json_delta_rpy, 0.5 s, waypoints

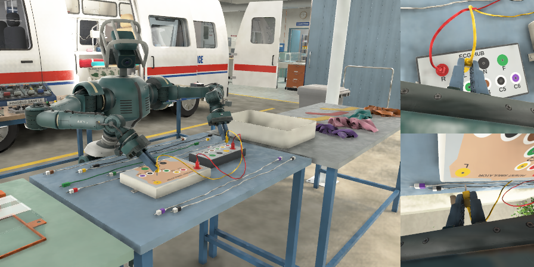R 586 -285 98, 65 31 -69, -42 91 0, 12. L 528 199 105, 56 -20 -81, -36 -93 -2, 12. Base. Camera 1469 -1053 523, -64 73 -25, 75 66 2

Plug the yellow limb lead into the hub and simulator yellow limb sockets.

{"right": {"position": {"x": 2.2, "y": 2.0, "z": -19.6}, "grip": 0.00}, "left": {"position": {"x": -0.9, "y": 2.6, "z": -21.0}, "rotation": {"roll": -2.0, "pitch": 0.0, "yaw": 0.4}, "grip": 0.05}, "base": {"forward": -0.2, "left": 0.0, "turn_left": 0.0}}
